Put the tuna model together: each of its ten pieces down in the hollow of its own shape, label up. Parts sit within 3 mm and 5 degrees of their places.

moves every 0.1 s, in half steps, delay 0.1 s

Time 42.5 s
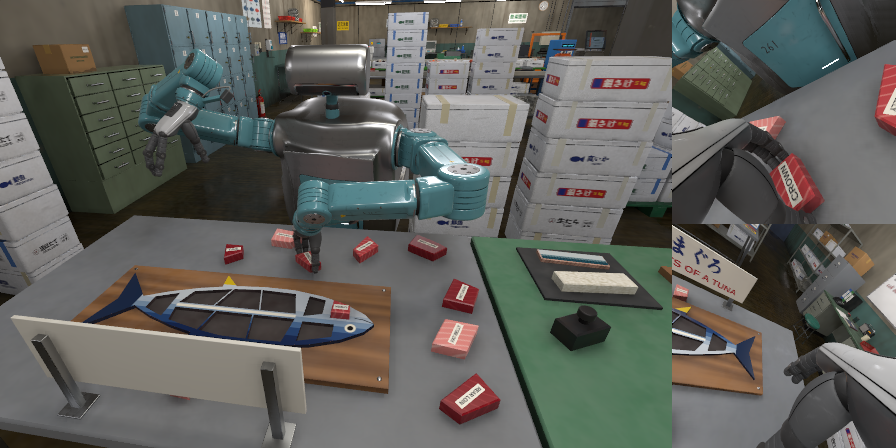C528 R409563441500600500434500425096t515488623i521606624m504606625e372545499 L482617422500600500541500409063t515493625i521412626m504416626e559564400

Lt500496500i500503500m500505500
Lt500501500i500504500m500501500
hold
Li500504500
Li500504500
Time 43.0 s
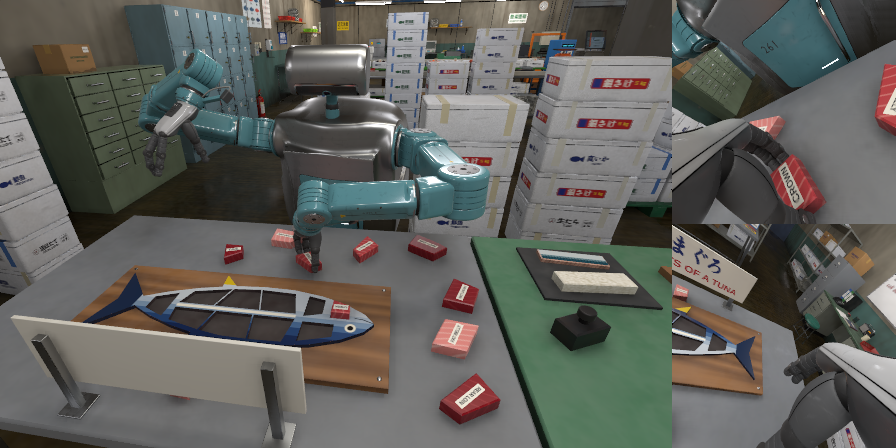C528 R409563441500600500434500425096t515488623i521606624m504606625e372545499 L482617422500600500541500409059t515492625i521418626m504419626e559564400

Li500504500
Li500505500
Lt500499500i500501500m500501500
Lt500494500i500503499m500502499
Lt500490500i500505499m500504499
Lt501488499i500506499
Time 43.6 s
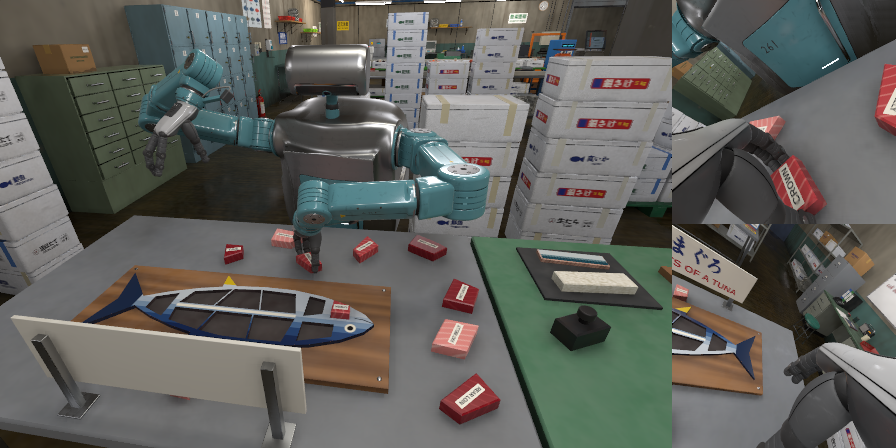C528 R409563441500600500434500425096t515488623i521606624m504606625e372545499 L482617422500600500541500409056t515492625i521421625m504420625e559564400

hold
Lt501489499i500507499m500504499
Lm500505499
L500496500t500491500
L500480500t500492500i500505500m500503500
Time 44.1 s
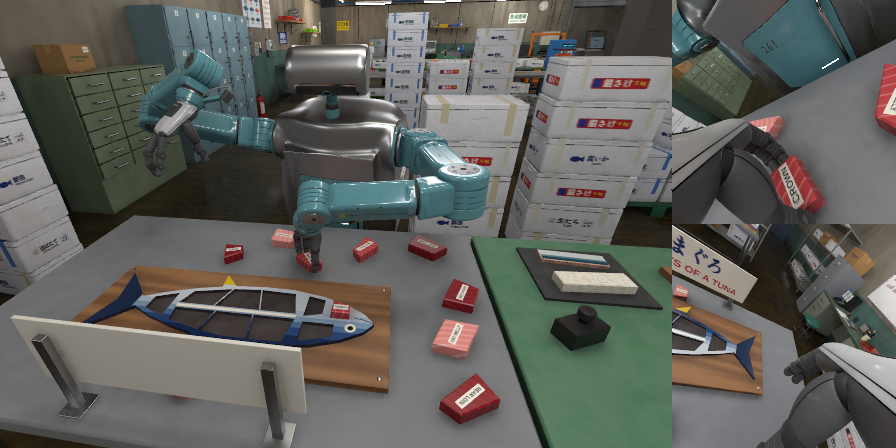C528 R409563441500600500434500425096t515488623i521606624m504606625e372545499 L482617422500600500541500409054t515491624i521421625m504421625e559564400

L500460497500498500500t500493500e504474502
L502442483500492500500t500494500i499504500m500502500e510466503
L505432464500482500500i499504500e516462505
L509444430500466500500t500495500i500503500
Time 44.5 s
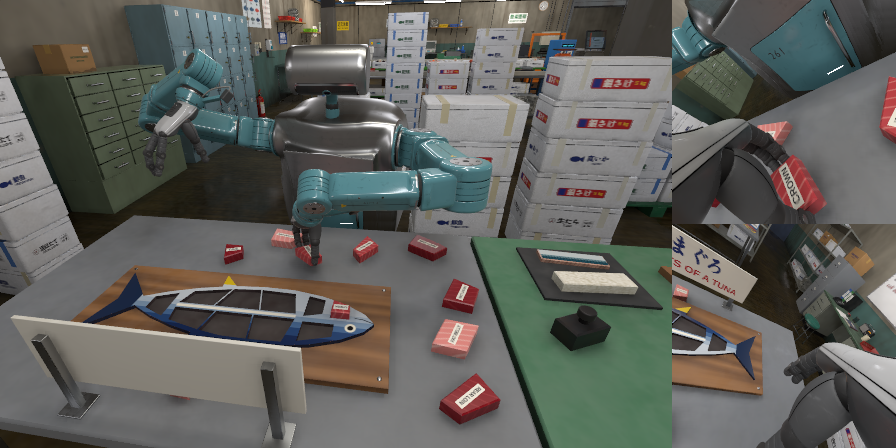C528 R409563441500600500434500425096t515488623i521606624m504606625e372545499 L482610420500600500544500410055t515491624i521421626m504421625e560560400

L511462400500452500500
L515482385500446500500
L514492381500442500500t500495500m500502500e526494505
L514498381500442500500e518494504
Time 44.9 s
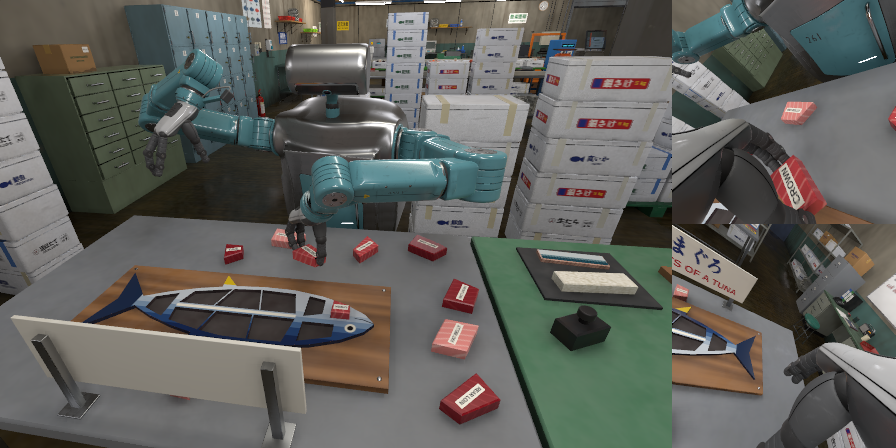C528 R409563441500600500434500425096t515488623i521606624m504606625e372545499 L484601402500600501569500428055t515492624i521421626m504421625e566557401

L514500383498444501500e512496503
L512502392498448501500e503498500
L513506402499454498500t500496500
L510512419499460498500
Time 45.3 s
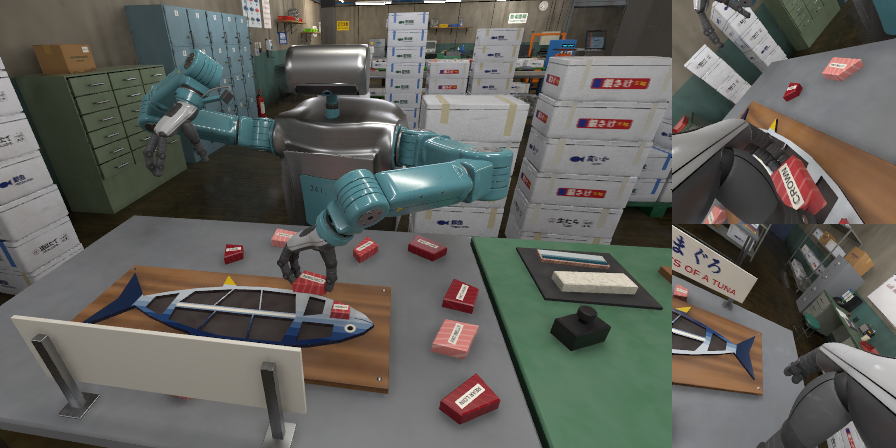C528 R409563441500600500434500425096t515488623i521606624m504606625e372545499 L487601377500600501592501461056t515492624i521421626m504421626e569556401

L507520434497468500500
L504530459497480500500
L501536484
L499532498500498500500
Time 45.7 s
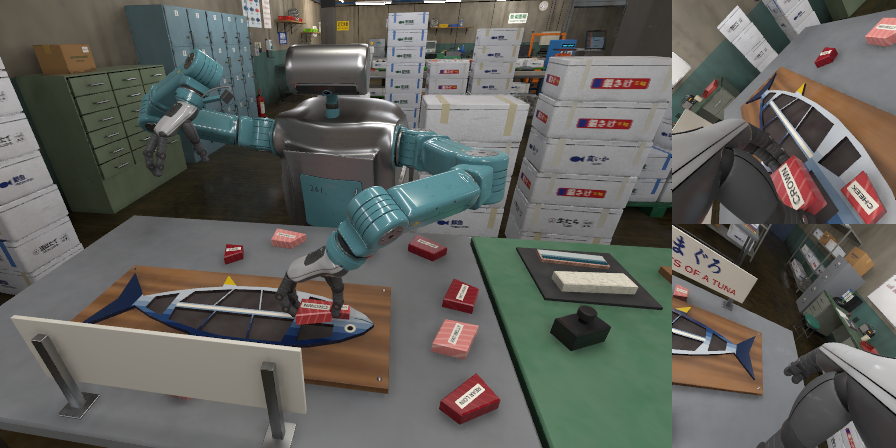C528 R409563441500600500434500425096t515488623i521606624m504606625e372545499 L489605363500600501599500484056t515492624i521421626m504421626e567558401

L500522500
hold
hold
L498500501
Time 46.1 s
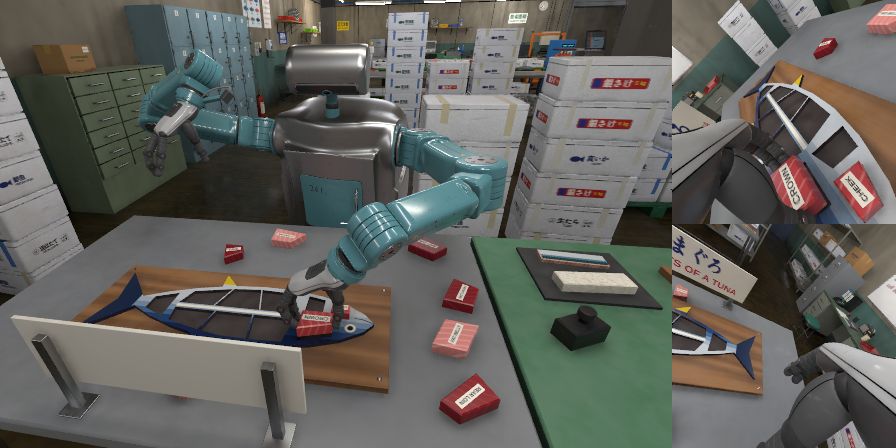C528 R409563441500600500434500425096t515488623i521606624m504606625e372545499 L489610363500600501599500485056t515492624i521421626m504421626e567560401

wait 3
L500500500
L497504500
L497508500
L500512500
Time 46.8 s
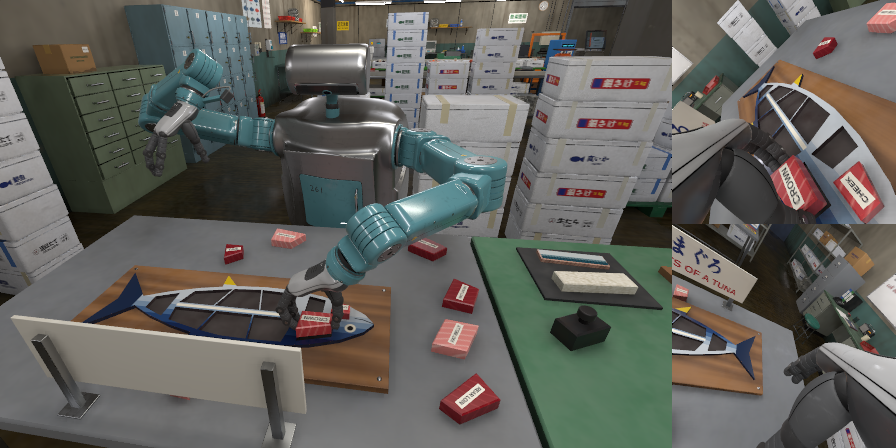C528 R409563441500600500434500425096t515488623i521606624m504606625e372545499 L488610363500600501599500484056t515492624i521421626m504421626e567561401

L500514500
L500516500e500500500
L500510500
hold
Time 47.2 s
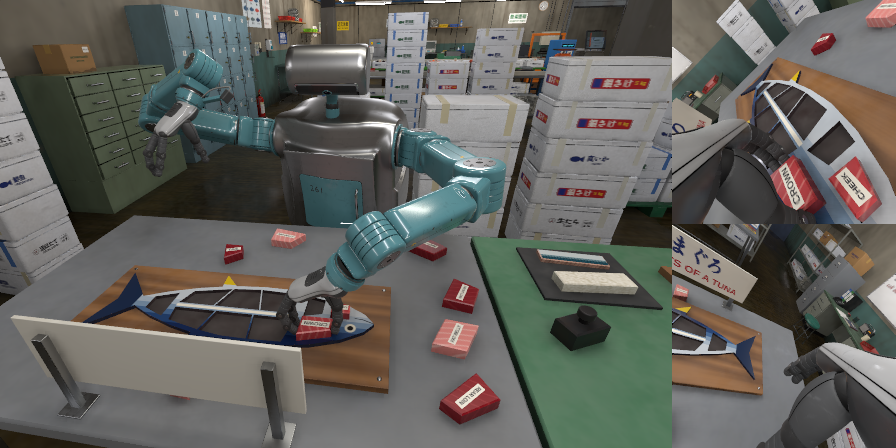C528 R409563441500600500434500425096t515488623i521606624m504606625e372545499 L488613363500600501599500484056t515492624i521421626m504421626e567562401

hold
L503502500t501498500i500501500m500501500
Lt500501500i500501500m500501500
L504502499i500499500m500499500
L504498499t500502500i500498500m500498500
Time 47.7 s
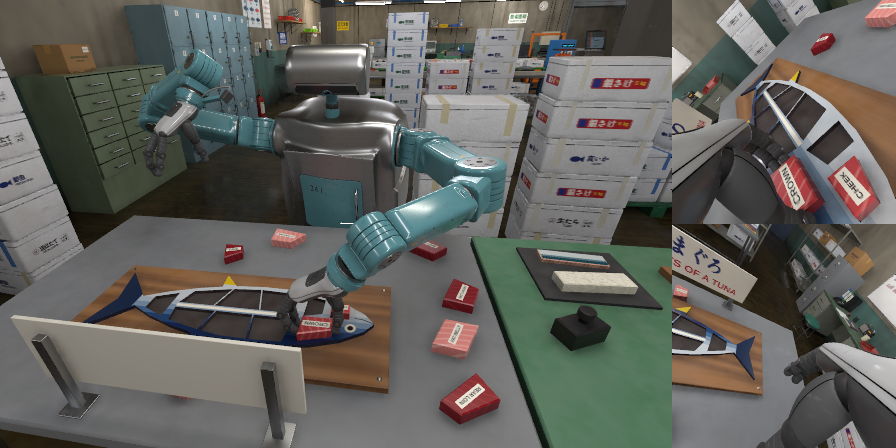C528 R409563441500600500434500425096t515488623i521606624m504606625e372545499 L489613363500600501599500484057t515492624i521421626m504421626e567561401

L504482499t500502500i500497500m500497500
L503462498500498500500t500503500i500498500m500497500
L518448491500482500500t500501500i500498500
L534448482500464500500t500498500i500497500m500497500
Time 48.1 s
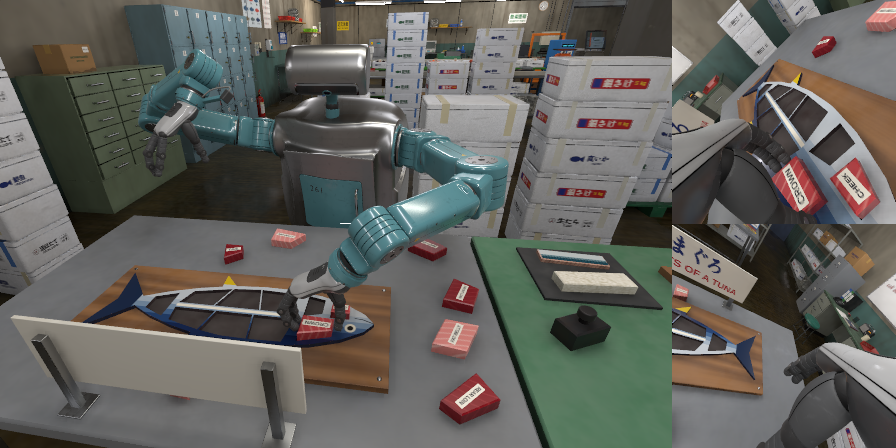C528 R409563441500600500434500425096t515488623i521606624m504606625e372545499 L489610363500600501599500485062t515495624i521418626m504418626e568560401

L552460472500448500500i500496500m500497500
L563476467500438500500e564468524
L567488463500432500500i500499500e565472528
L569494465500432500500e558476529
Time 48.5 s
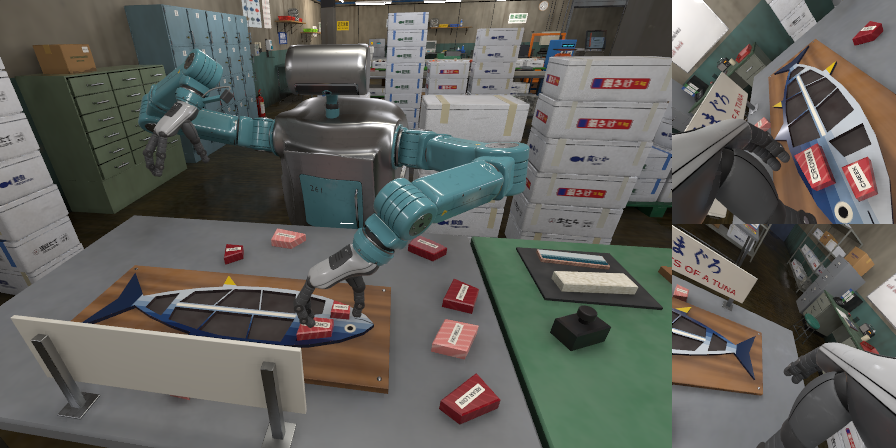C528 R409563441500600500434500425096t515488623i521606624m504606625e372545499 L499601357500600500598500520064t515493624i522414626m504414626e579554405

L567498463500432500500e544478524
L567498463500432500500e540478525
L567500463500432500500
L567502463500430500500
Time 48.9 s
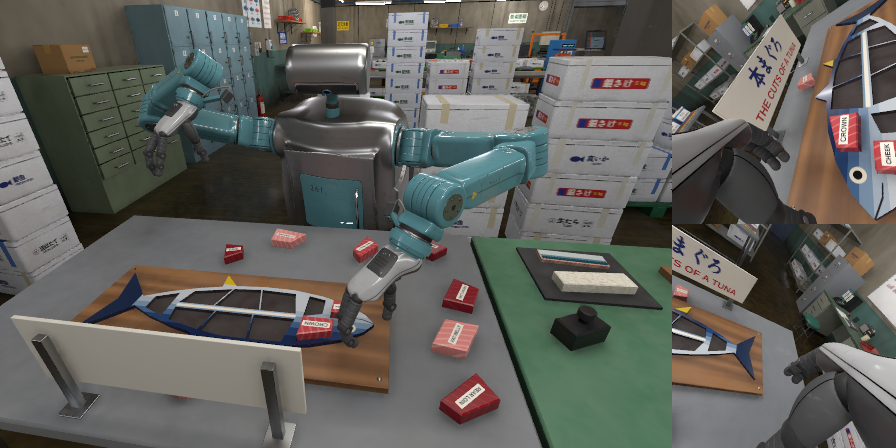C528 R409563441500600500434500425096t515488623i521606624m504606625e372545499 L514600349500600500577500564064t515493624i522414626m504414626e589549410

L566498464500430500500
L567500466500432500500
L567502463500432500500e501488504
L567504463500432500500e494484502
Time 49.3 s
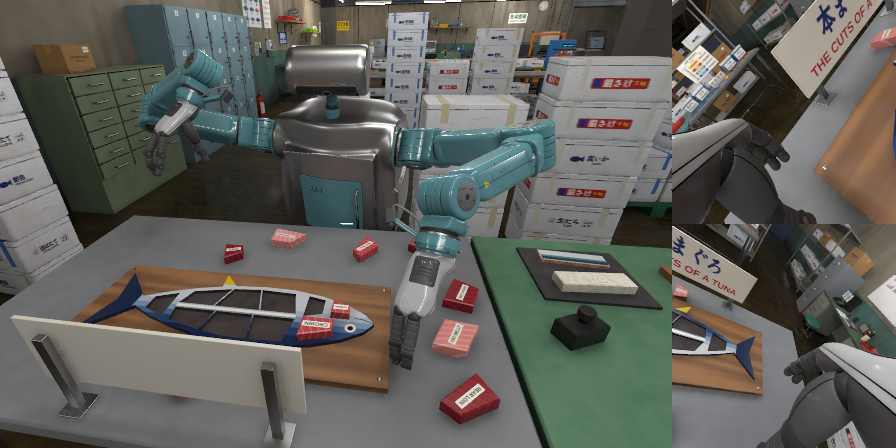C528 R409563441500600500434500425096t515488623i521606624m504606625e372545499 L528601342499600500536500593064t515493624i522414626m504414626e592547412

L564506465499434498500
L560512466499438498500
L552518470500446500500
L543522477500454500500
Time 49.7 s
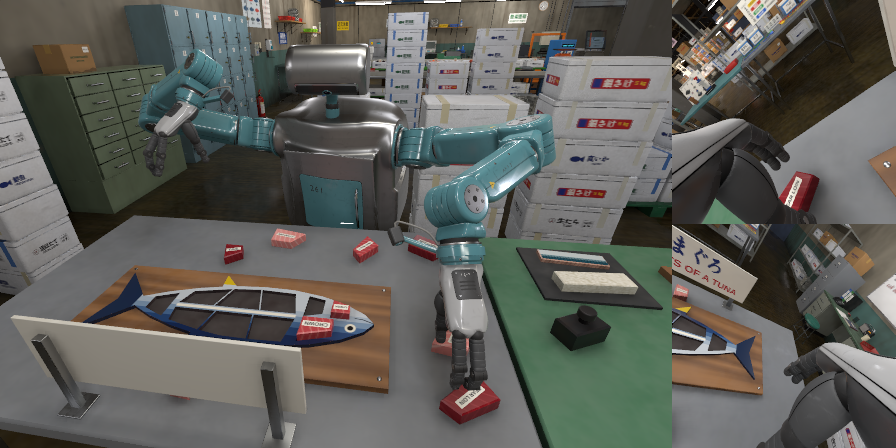C528 R409563441500600500434500425096t515488623i521606624m504606625e372545499 L542602334500600500489500599064t515493624i522414626m504414626e590545412

L529528485502470499500e489522489
L515532491502484499500
L508524497499492498500
hold
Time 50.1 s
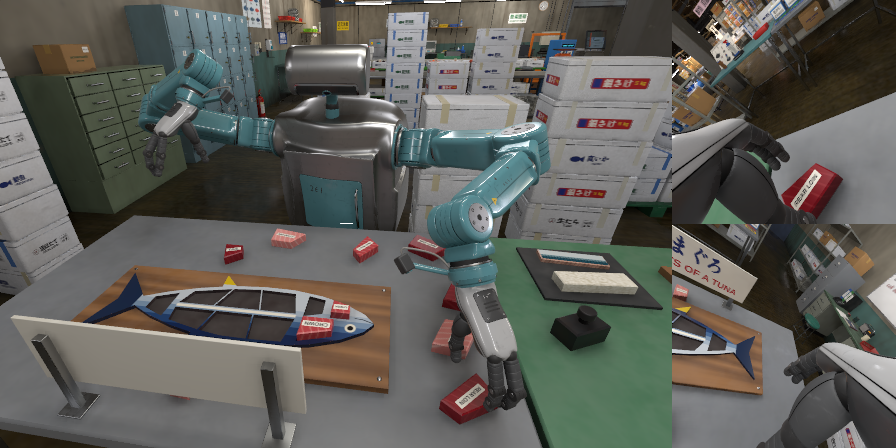C528 R409563441500600500434500425096t515488623i521606624m504606625e372545499 L549608330500600501465499594064t515493624i522414626m504414626e588549409

L500500500500500500500
hold
hold
L500518500t500497500i500501500m500503500
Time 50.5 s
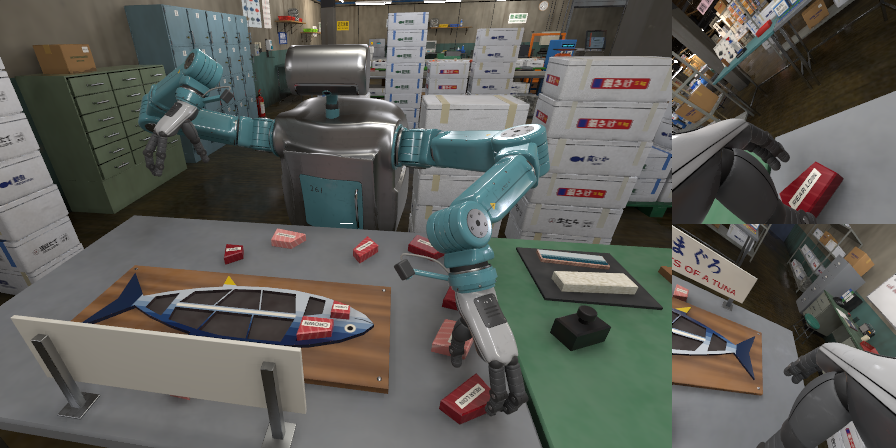C528 R409563441500600500434500425096t515488623i521606624m504606625e372545499 L549609330500600500464500593064t515493624i522414626m504414626e588549409

L500536500t500495500i500503500m500505500
L500542500m500505500
L500534500t500496500i500503500m500505500
L500518500t500496500i500504500m500505500
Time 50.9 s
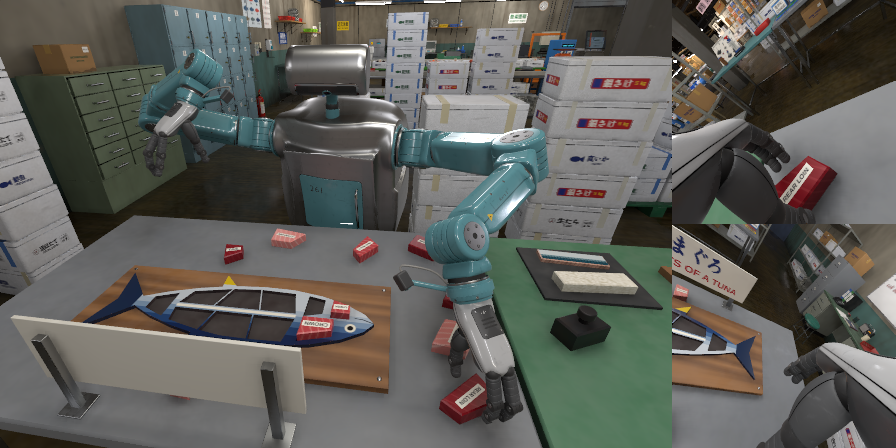C528 R409563441500600500434500425096t515488623i521606624m504606625e372545499 L549615330500600500464500593057t516489624i521416626m504418626e587552409

L500506500t499496500i500504500m500506500
Lt499496500i500504500m500506500
Lt500496500i500505500m500506500
Lt500496500i500506500m500506500
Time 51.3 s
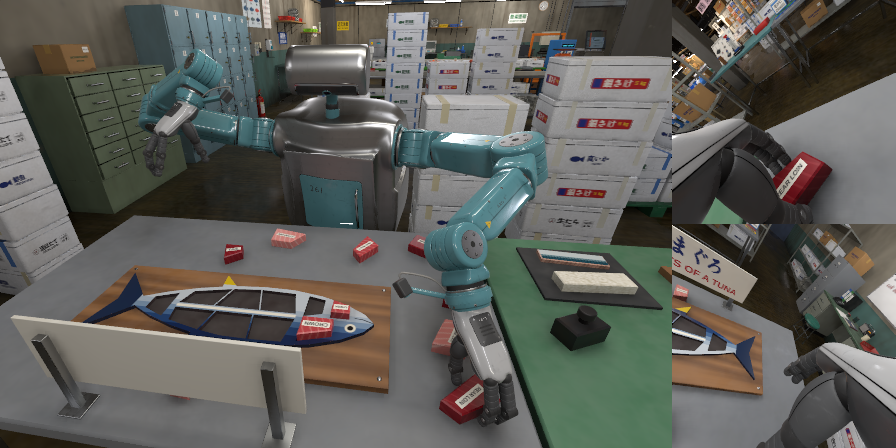C528 R409563441500600500434500425096t515488623i521606624m504606625e372545499 L549617330500600500464500593047t515485624i521421626m504425626e587553408

Lt500496500i500506500m500506500
Lt500501500i500507500m500501500
Li500507499m500500499
Li500507500
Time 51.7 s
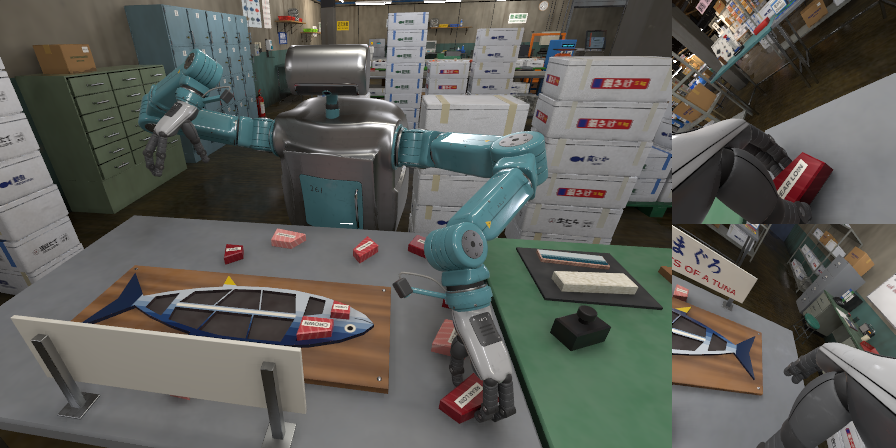C528 R409563441500600500434500425096t515488623i521606624m504606625e372545499 L549617330500600500464500593040t515483625i521428626m504429626e587553408

Lt500494499i500502499m500503499
Lt501489499i499503499m500504499
Lt501485498i499505498m500505499
L500496500t501488498
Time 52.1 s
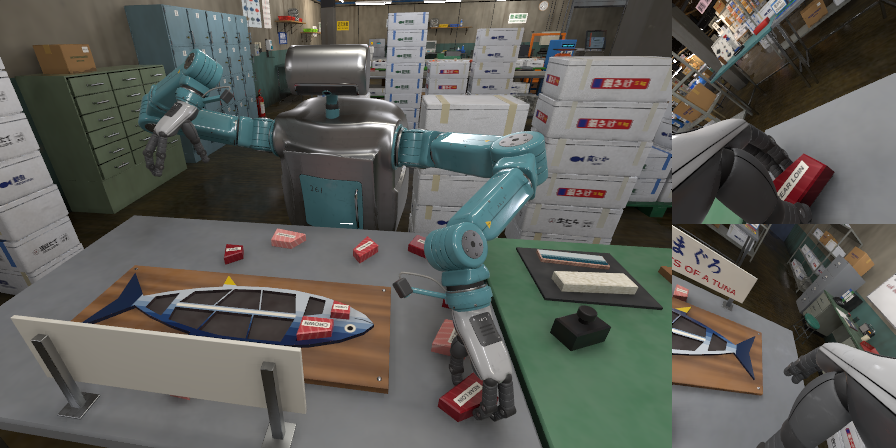C528 R409563441500600500434500425096t515488623i521606624m504606625e372545499 L549617330500600500464500593039t515483624i521430626m504430625e587553408

L500480500t501491499
L496458501i500505499m500504499
L482438506500504500500t500493499
L463430514500508500500i500504499e488466501
